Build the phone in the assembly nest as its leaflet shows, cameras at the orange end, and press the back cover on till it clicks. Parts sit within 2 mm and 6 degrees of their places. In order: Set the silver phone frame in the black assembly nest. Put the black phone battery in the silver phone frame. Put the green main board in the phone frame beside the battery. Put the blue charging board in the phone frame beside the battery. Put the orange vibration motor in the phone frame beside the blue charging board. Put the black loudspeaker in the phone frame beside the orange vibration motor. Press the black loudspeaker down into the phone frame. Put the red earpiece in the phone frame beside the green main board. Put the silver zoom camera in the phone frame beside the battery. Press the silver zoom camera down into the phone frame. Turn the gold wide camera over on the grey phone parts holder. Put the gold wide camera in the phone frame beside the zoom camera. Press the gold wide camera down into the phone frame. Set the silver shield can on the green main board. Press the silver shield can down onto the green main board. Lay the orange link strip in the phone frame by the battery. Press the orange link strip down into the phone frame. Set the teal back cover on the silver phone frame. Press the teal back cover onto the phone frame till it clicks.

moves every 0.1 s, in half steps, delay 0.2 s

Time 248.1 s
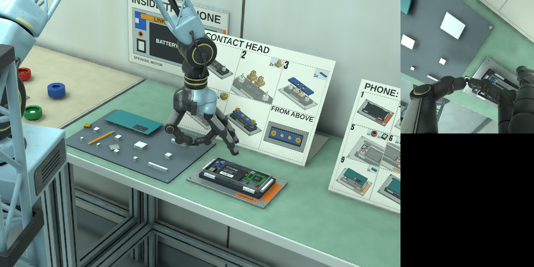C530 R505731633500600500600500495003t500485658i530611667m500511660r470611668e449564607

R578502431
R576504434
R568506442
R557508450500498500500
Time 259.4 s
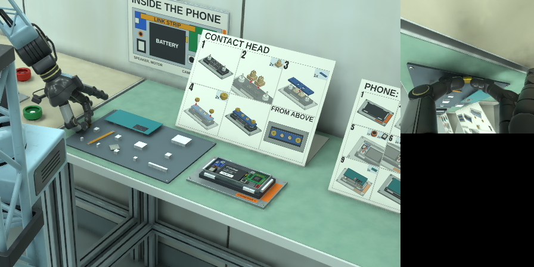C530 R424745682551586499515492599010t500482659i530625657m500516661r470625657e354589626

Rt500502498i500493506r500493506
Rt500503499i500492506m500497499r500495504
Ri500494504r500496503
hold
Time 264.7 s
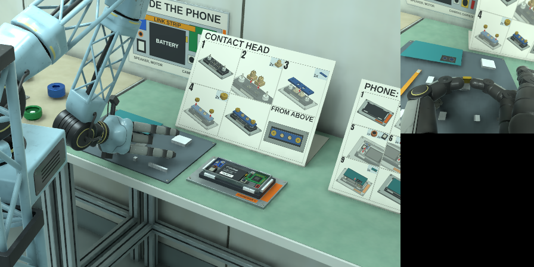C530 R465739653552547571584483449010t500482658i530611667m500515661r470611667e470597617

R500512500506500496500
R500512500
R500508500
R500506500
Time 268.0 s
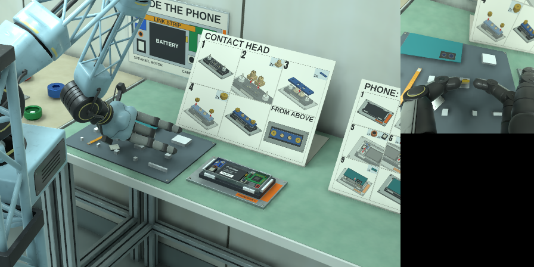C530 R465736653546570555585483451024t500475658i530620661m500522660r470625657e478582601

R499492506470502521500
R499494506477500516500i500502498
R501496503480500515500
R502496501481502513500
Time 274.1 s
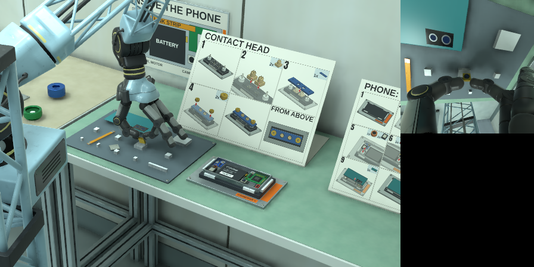C530 R466739653512598483590482460010t500481658i530616664m500515660r470610667e485585595

R498500495529500485500
R496500494528500487500
R498502495528500489500
R498504495526500488500
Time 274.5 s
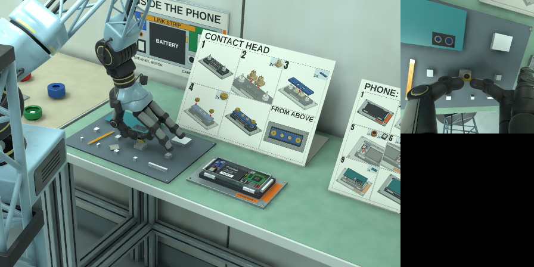C530 R465739653522597504588482456010t500481658i530616664m500515660r470610667e477574595

R496504494524500487500e520512492
R495504496524500487500e546530482
R500504496526500488500
R500504496528500487500
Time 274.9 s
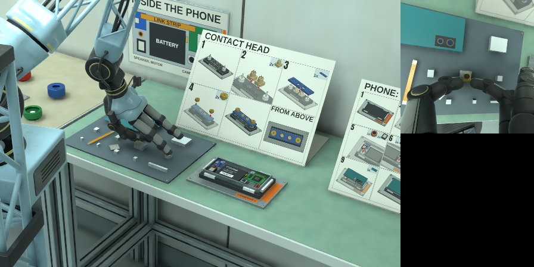C530 R464740652530593522587483453010t500481658i530616664m500515660r470610667e474571595

R497508496532500484500
R500510496538500481500
R499510497536500484500
R499510497528500487500
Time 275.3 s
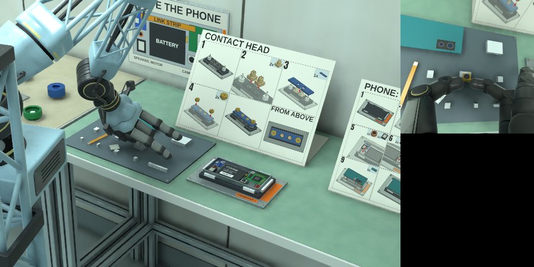C530 R464740652538583540585485450010t500481658i530616664m500515660r470610667e484580592

R499508497517500493500
R498506499
hold
R500502500501500498500r500500501
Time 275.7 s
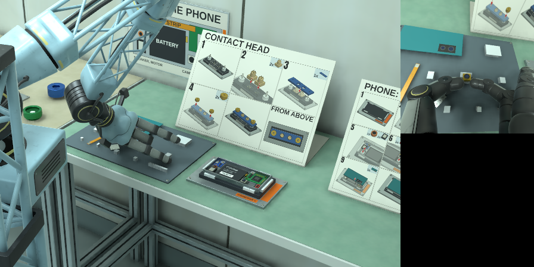C530 R464742652544573553584488448010t500481658i530616664m500515660r470610667e492593594

Rt500501499m500498499
Rt500499500m500499500r500499500
Rm500501500r500499500
Rt500499500
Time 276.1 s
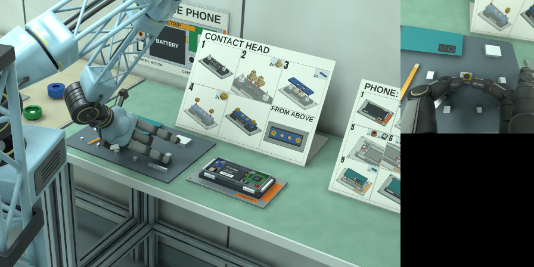C530 R464742652544572554584487447010t500481658i530616664m500515660r470611668e492594594

Rt500498500m500503500r500502499
Rt500496500i500504497m500505500r500508495
Rt500497500i500506495r500510493
Rr500510492
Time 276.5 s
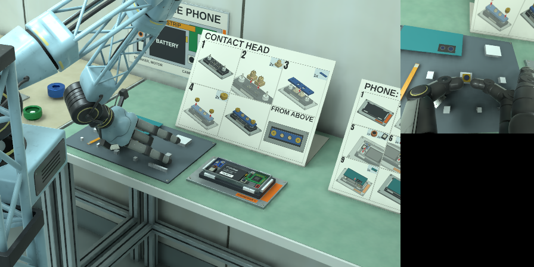C530 R464742652544572554584487447013t500480658i530617664m500517660r470611667e492594594

Ri500505495r500508494
Ri500504497
Ri500503497r500503498
Ri500504496
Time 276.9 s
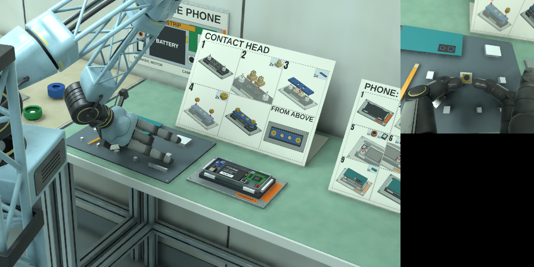C530 R464742652544572554584487447019t500478658i530621660m500520660r470623658e492594594

R500498500i500502498
R500494500
R502488501493494501500
R502484501485484504500m500499500
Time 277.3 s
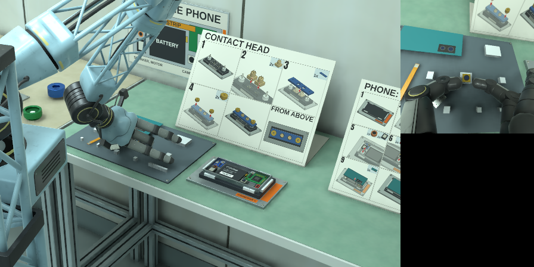C530 R464742652544572554584487447020t500477658i530624657m500520660r470625657e492594594

R504484502474474508500t500504500m500496500e486430460
R504486502466466510500t500502500i500499501m500497499e475420459
R505488503462460510500t500502499i500494505m500497498r500497503
R502488505464462511500t500502500i500501500m500498500r500500499
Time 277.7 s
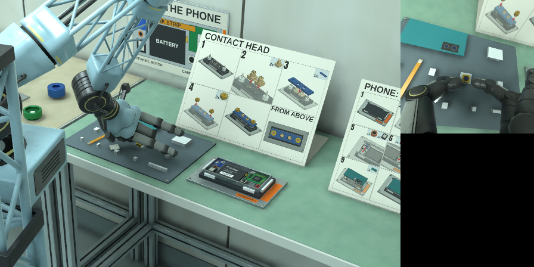C530 R464739652538578550589484458018t500478658i530625657m500519660r470625657e490585590

R500490504476474508500t500500499i500500501m500498500r500499500
R500494504486484507500t500499500i500503497m500501501r500502498
R502498501489490504500t500499500m500500501
R501498503488490503500t500502500i500499501m500498499r500499502
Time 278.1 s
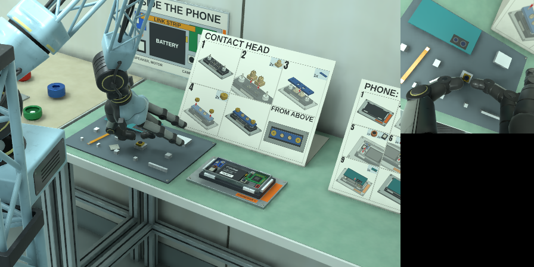C530 R465738652521590538598484486013t500480657i530624658m500516660r470623658e479570588

R501496503489490504500i500503497m500499500r500501500
R502498501489490504500t500502500i500504497m500498499r500499501
R500498500490490502500i500504496m500501500r500501499
R499498502490490502500
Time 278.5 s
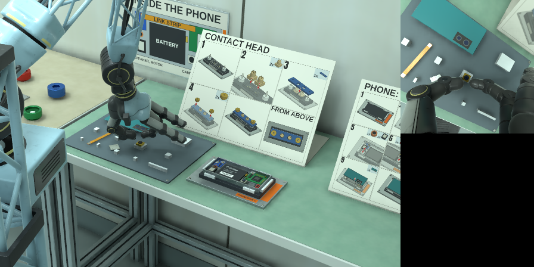C530 R465737653515593532599486494011t500481657i530622660m500515660r470625657e472565591

R500500500490492502500i500502498m500501501r500503497
R502498501490492502500
R501498503490490502500
R499500502490490502500
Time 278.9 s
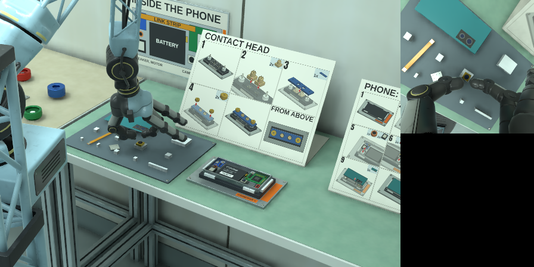C530 R465737653512596527599487502011t500481658i530625657m500516660r470623659e463562596

R499498502490490502500
R500498504490490502500
R500498504488488501500
R499500502488488503500
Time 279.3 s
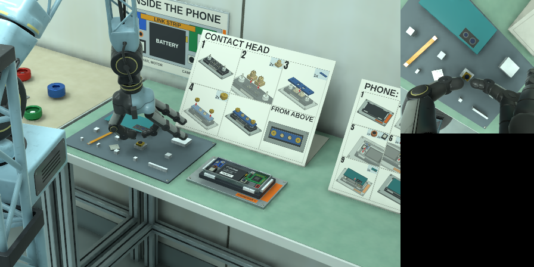C530 R465737653508597522599490510012t500481658i530625656m500516660r470622659e449560603

R499498502488488503500
R500500500488490501500
R502500501488490501500e457514526
R502500501488488501500
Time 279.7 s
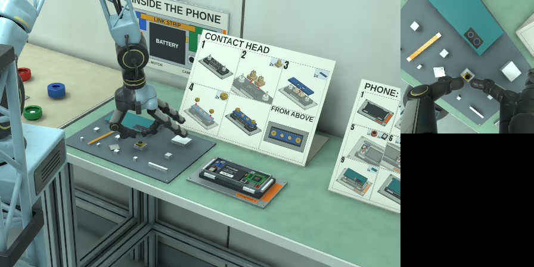C530 R465737653504599514598493519012t500481658i530625657m500516660r470622659e431561612

R502500501488488503500
R499500502488488503500e475516519
R499502502488488503500
R502500501490490502500
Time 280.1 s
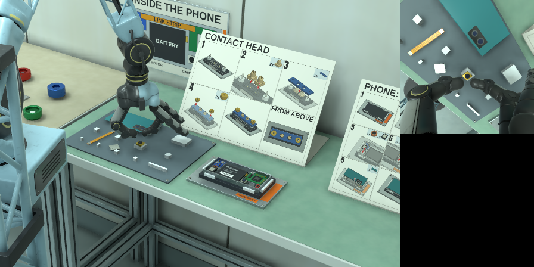C530 R465737654501600506596497528012t500481658i530625657m500516660r470622659e423563617

R502500501493494501500
hold
hold
hold
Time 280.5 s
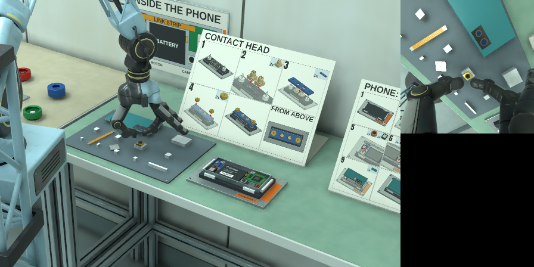C530 R465737654500600500594500533012t500481658i530625657m500516660r470622659e420566620

hold
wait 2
R501502498500506500500
R501506498500510500500
R503510499500510500500
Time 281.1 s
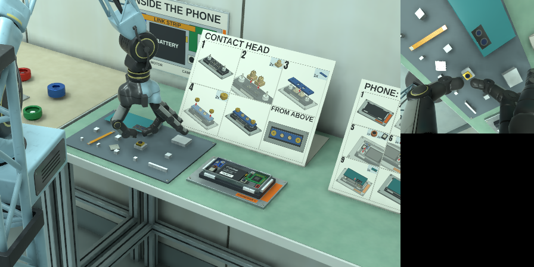C530 R465737654500600500594500533012t500481658i530625657m500516660r470622659e419566620

R503514499500508500500
R501518498
R500518500
R500514500
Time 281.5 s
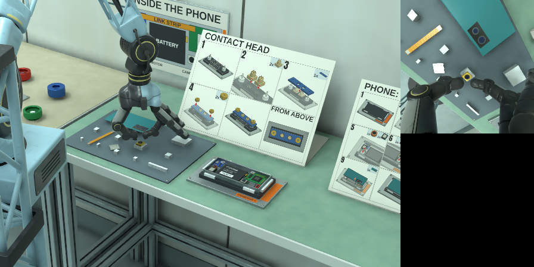C530 R466739653500600500596500527012t500481658i530625657m500516660r470622659e419568621

R500508500
R500504500
hold
hold
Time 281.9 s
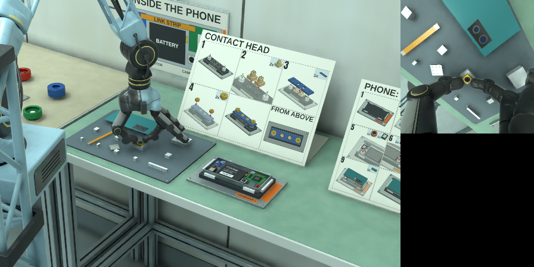C530 R466742653500600500596500526012t500481658i530625657m500516660r470622659e421570623

R500500500t500502500m500498500r500502498
Rm500499499
Rt500502499i500497503m500497498r500501499
Rt500501500i500499500m500498500r500503497
Rt500499500m500500501
Rt500501500i500498501m500498500r500502498
Ri500503497m500499500r500504497
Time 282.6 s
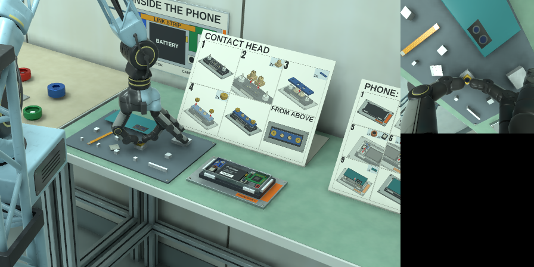C530 R466742653500600500596500526008t500483657i530624657m500514659r470621660e421570623

Rt500501500
Rt500501500i500504497m500497499r500502498
Ri500505495m500499500r500502498
Rr500501499
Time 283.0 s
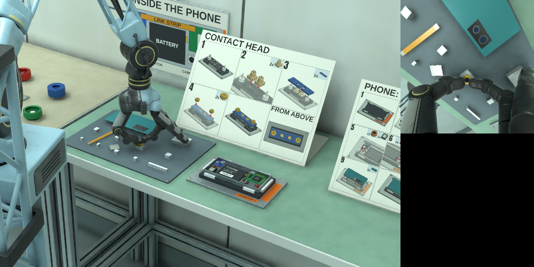C530 R466742653500600500596500526006t500483657i530619662m500513660r470623659e421570623

Rt500502499i500500499m500498499r500497503
Ri500494505r500493506
Ri500495504m500497499
Ri500495504r500496503
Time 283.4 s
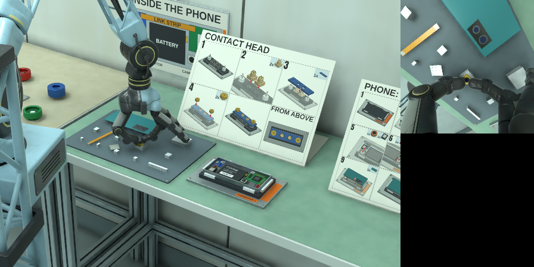C530 R466742653500600500596500526005t500484658i530623658m500512660r470624658e421570623

Ri500494505r500496503
R500496500r500496503
R500488500i500494504r500495503
R504474497
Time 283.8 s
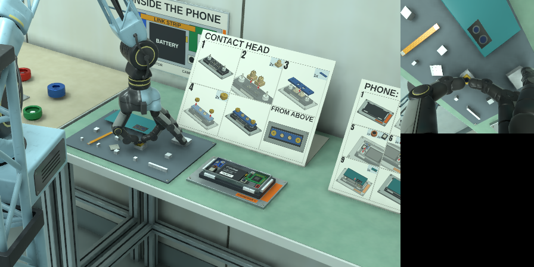C530 R466742653500600500596500526005t500484658i530617663m500512660r470617664e421570623

R510462494r500497502
R529460481500502500500
R550466464
R573476450
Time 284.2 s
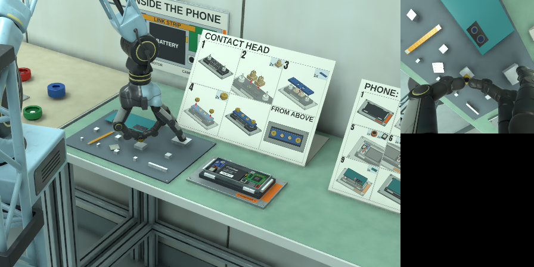C530 R466738653500600500596500526005t500484658i530611667m500512660r470612667e420566620

R586484441499500502500
R591492439e567498477
R593496440498502504500e568502477
R591498439e570506478
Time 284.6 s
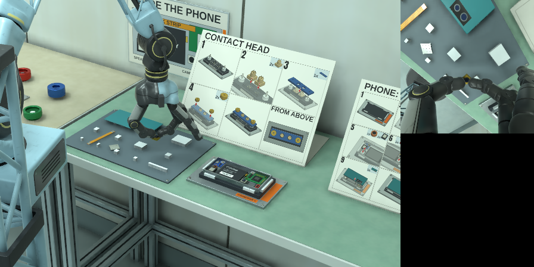C530 R480732644500600500597500526005t500484658i530610667m500512660r470611668e429562615

R594498438499502502500e569508476
R592500438e568510475
R592500438499500502500e566512474
R592500438499502502500e565514476
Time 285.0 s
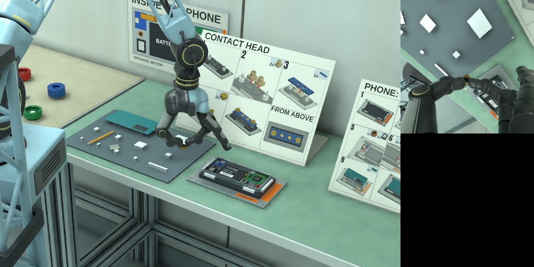C530 R499731631498600499597502525005t500484658i530610667m500512660r470611668e443563610

R590500437499502502500e563516475
R591502439499502502500e564518473
R588502440e562522472
R581506446e556524476
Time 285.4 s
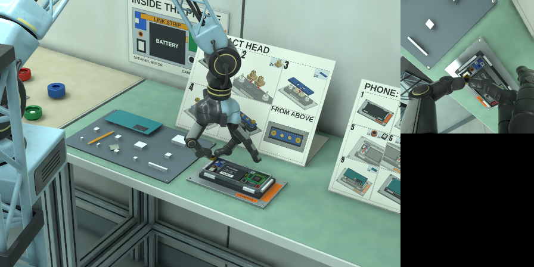C530 R518731618496600499597504524005t500484658i530611667m500512660r470611668e457566604

R567508452499500502500e549524481
R552510465e540524486
R539514474500502500500e531520491
R523512484500502500500e520516494
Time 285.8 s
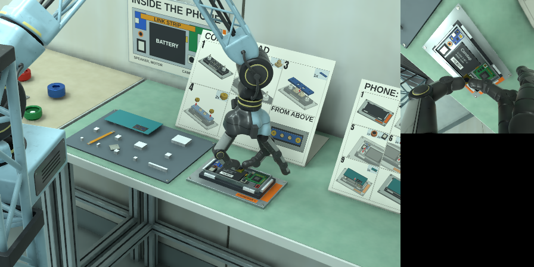C530 R535732607494600498597506523005t500484658i530611667m500512660r470611668e469571599

R510508494e512510499
R501506498e504506502
Re502502501
hold
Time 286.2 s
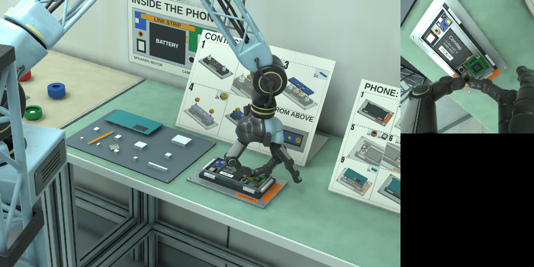C530 R541735603493600498597507523005t500484658i530611667m500512660r470611668e474574598

hold
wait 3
R500508500
R500514500499500497500
R501518498
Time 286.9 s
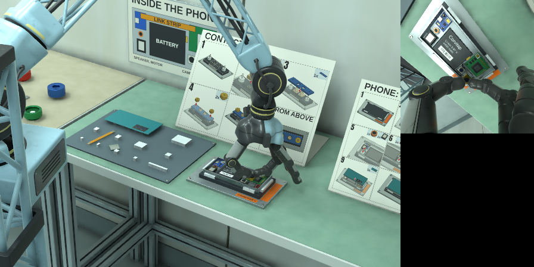C530 R540735603494600498597507523005t500484658i530611667m500512660r470611668e474574598

R500514500
R500510500
R500508500
hold
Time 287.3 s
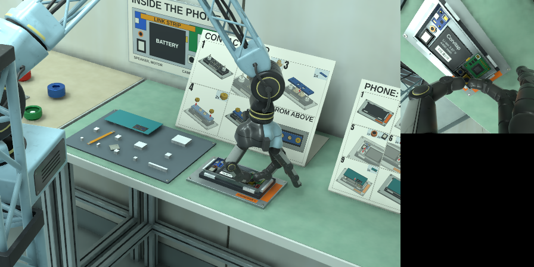C530 R541738603495600498597506523005t500484658i530611667m500512660r470611668e475576599

R500502500t500501500
Rm500499500
Rt500499500m500501500
hold
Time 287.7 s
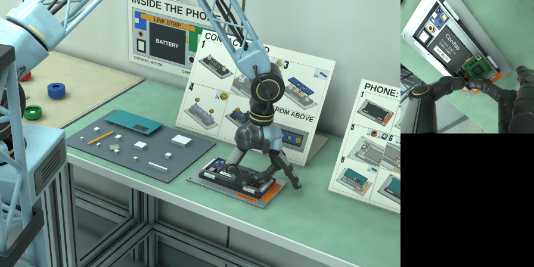C530 R541739603495600498597506523005t500484658i530611667m500512660r470611668e475577599

Rt500498500m500502500
Rt500498500i500506496m500504500r500506496
Rt500499500i500510493m500503500r500509493
Ri500510493r500510492
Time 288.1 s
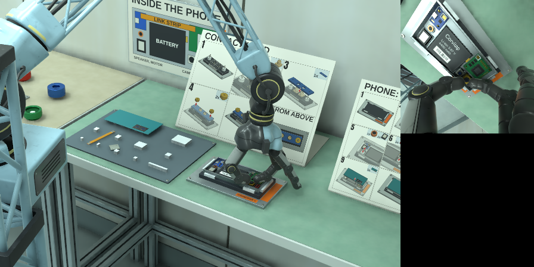C530 R541740603495600498597506523008t500482658i530611667m500513660r470611668e475577599

Ri500508494r500508493
Ri500505496r500506495
Ri500503497
Ri500502498
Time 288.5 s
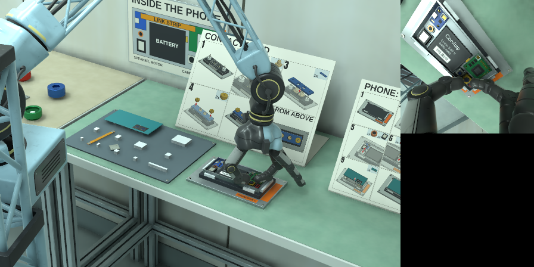C530 R541740603495600498597506523011t500482658i530621660m500516660r470621660e475577599

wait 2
R500498500
R498496499
R498490499
R495488497t500499500m500502500
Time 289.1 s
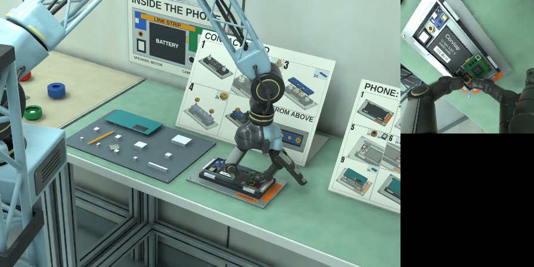C530 R541739603495600498597506523011t500482658i530624657m500516660r470625657e475577599

R487488496500500504500
R480492495498500513500
R482498496497500521500t500499500
R487504496496500522500
